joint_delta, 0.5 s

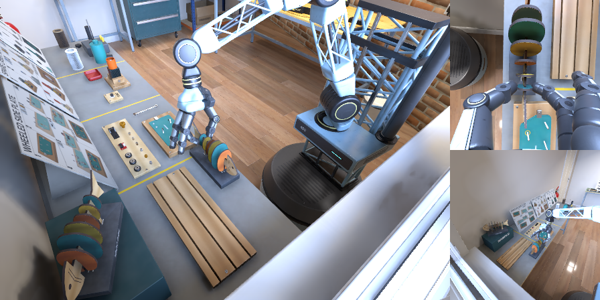R joints 26 22 15 93 15 68 -23, 708 -65 857, 3 34 -94, 99 9 7, 27, tips 0 -27 175, 30 99 175, 0 23 177, -30 101 174. Torso joints 183. Camera 985 522 1439, -38 -60 -71, -86 52 2

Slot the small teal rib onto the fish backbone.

R500500500498500503501505t500496500i500500500m500504500r500500500
